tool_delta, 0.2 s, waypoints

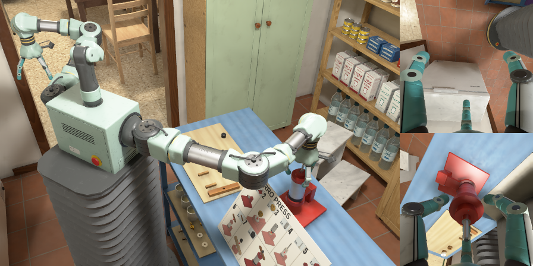R 369 1026 992, 0 100 0, -82 0 -57, 74, tips 0 -45 146, 39 23 146, -38 23 146. L -750 897 1528, 0 100 0, 86 0 -51, 142, tips 0 82 147, 71 -41 147, -71 -41 147. Base. Camera 1246, 0 64 77, 100 1 0

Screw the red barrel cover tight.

R500500500500500430501t500500500i500500500m499500500 L500500500500500500500 B500500500
